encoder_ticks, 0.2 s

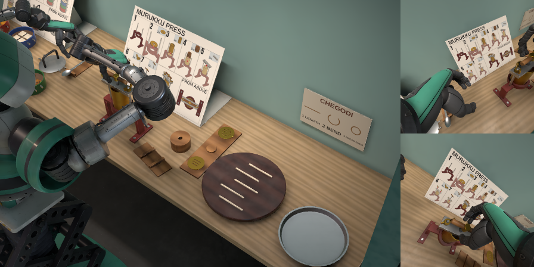R joints 117 29 -94 118 70 -89 95, 461 -1 237, 1 1 -100, 100 -9 1, 33, tips 15 23 124, 24 71 125, 7 72 125, -10 40 66, -22 39 60. L joints 99 83 -83 121 95 -54 34, 481 220 223, -8 -38 -92, -98 20 1, 42, tips 15 -18 124, 24 -75 125, 7 -75 125, -10 -41 66, -22 -39 59. Torso joints 235. Base. Camera -408 -1111 1445, 51 44 -74, 62 -78 -4
3385,2375,974,3386,2842,1041,3127,33,15,23,124,24,71,125,7,72,125,-10,40,66,-22,39,60,3169,2987,1106,3420,3125,1431,2438,42,15,-18,124,24,-75,125,7,-75,125,-10,-41,66,-22,-39,59,235,0,0,2048

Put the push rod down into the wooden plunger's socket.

3402,2379,999,3374,2871,1024,3103,33,15,23,124,24,71,125,6,71,125,-10,40,66,-21,39,60,3170,2987,1106,3420,3125,1431,2438,42,15,-18,124,23,-76,125,7,-75,125,-10,-41,65,-21,-39,59,235,0,0,2048
